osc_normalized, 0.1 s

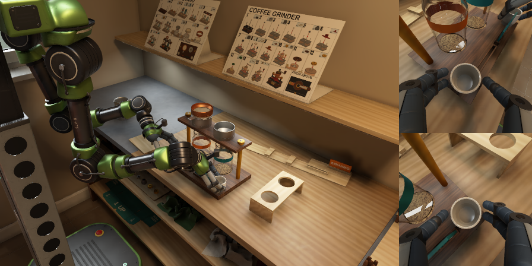R 409 -499 873, 48 -38 -79, -62 -78 0, 62, tips 0 -40 145, 12 39 147, -12 39 147. L 407 -228 872, 38 -60 -71, -85 -52 -1, 62, tips 0 40 146, 12 -39 146, -12 -39 146. Base. Camera -250 -1098 1623, 58 62 -52, 73 -68 0

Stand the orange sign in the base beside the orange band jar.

[-0.003, -0.004, 0.066, 0.000, 0.000, 0.000, 0.00, 0.000, 0.000, 0.000, 0.000, 0.000, 0.000, 0.000, 0.000, 0.000, -0.006, 0.005, 0.056, 0.000, 0.000, 0.000, 0.01, 0.000, 0.000, 0.000, 0.000, 0.000, 0.000, 0.000, 0.000, 0.000, 0.000, 0.000, 0.000]
